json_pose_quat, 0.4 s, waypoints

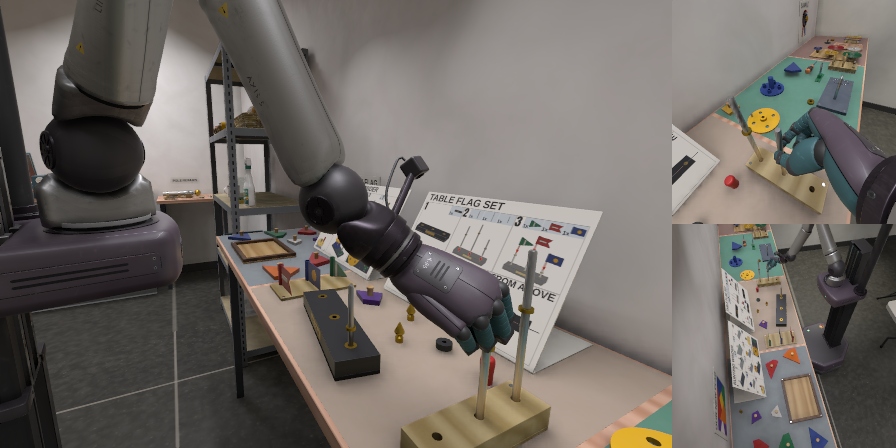R 416 -397 160, 63 3 -78, 4 -100 0, 0, tips 15 37 124, 16 57 125, 6 44 71, -10 40 63, -21 39 56. Base. Camera 63 -586 353, 57 80 -19, 82 -58 0
{"arm": {"position": [0.416, -0.397, 0.160], "rotation": [0.007, -0.942, -0.019, -0.334], "gripper": 0.000, "thumb": [0.015, 0.037, 0.124], "index": [0.016, 0.057, 0.125], "middle": [0.006, 0.044, 0.071], "ring": [-0.010, 0.040, 0.063], "little": [-0.021, 0.039, 0.056]}, "base": [0.000, 0.000, 0.000]}

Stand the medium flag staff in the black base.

{"arm": {"position": [0.419, -0.366, 0.212], "rotation": [0.020, -0.941, -0.057, -0.334], "thumb": [0.016, 0.049, 0.120], "index": [0.018, 0.045, 0.121], "middle": [0.006, 0.044, 0.067], "ring": [-0.010, 0.040, 0.059], "little": [-0.021, 0.040, 0.053]}}
